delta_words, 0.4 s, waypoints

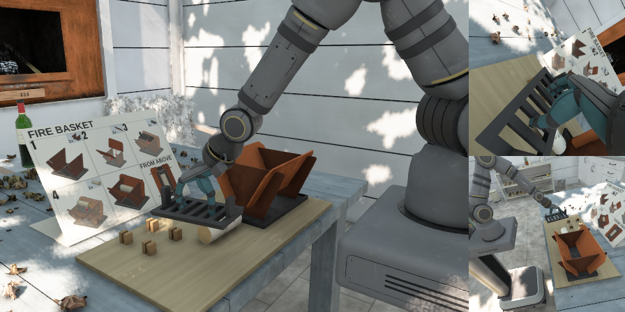R -78 310 706, 6 100 8, -89 2 45, 58, tips 13 5 105, 17 75 105, 3 76 105. Base. Camera 443, 0 27 96, 100 0 0

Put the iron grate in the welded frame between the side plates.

R right 2 up 62 away 27 ccw 13 close 15t503541489i499471496m501485498 B500500500
